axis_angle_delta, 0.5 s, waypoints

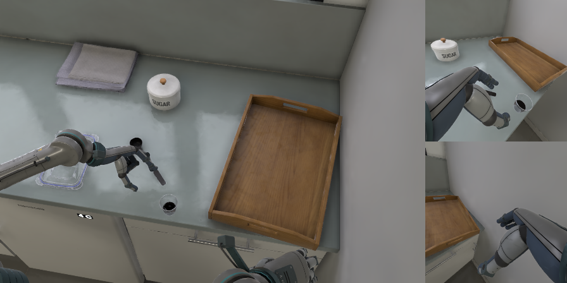R 577 -42 318, 14 34 -93, 97 -23 7, 93, tips 15 -10 122, 21 103 119, 4 105 123, -13 105 119, -28 101 98. L 461 392 95, 25 -65 -71, -87 -48 13, 68, tips 15 -6 122, 23 -89 123, 7 -89 123, -9 -31 78, -19 -32 70. Camera 323 -215 1119, 29 49 -82, 87 -49 1

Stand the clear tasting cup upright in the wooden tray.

right position: 0.0 0.0 0.0
left position: 3.3 -7.5 -6.7; rotation: -0.91 -0.29 0.31 2.8; gripper: 6.8; thumb: 0.0 0.0 0.0; index: 0.0 0.0 0.1; middle: 0.0 0.0 0.0; ring: 0.0 0.0 0.0; little: 0.0 0.0 0.0
